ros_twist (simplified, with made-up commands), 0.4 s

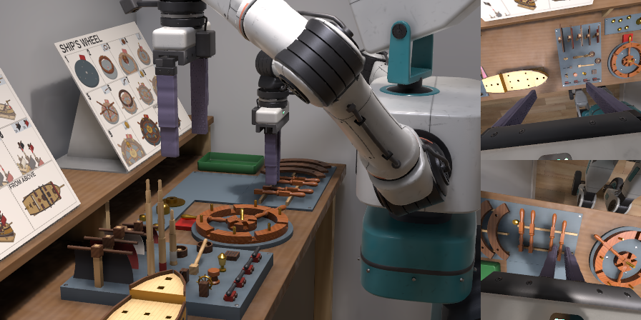R 376 -291 51, 0 0 -100, 1 100 0, 19. L 380 290 289, 0 0 -100, 0 -100 0, 128. Base. Camera 1 1392 584, 25 -93 -27, -97 -26 -1

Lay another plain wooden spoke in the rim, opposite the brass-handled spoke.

right_twist: {linear: {x: -0.003, y: -0.001, z: -0.029}, angular: {x: 0.00, y: 0.00, z: 0.00}}
right_gripper: {position: 0.019}
left_twist: {linear: {x: 0.000, y: 0.000, z: 0.000}, angular: {x: 0.00, y: 0.00, z: 0.00}}
left_gripper: {position: 0.128}
cmd_vel: {linear: {x: 0.000, y: 0.000}, angular: {z: 0.000}}
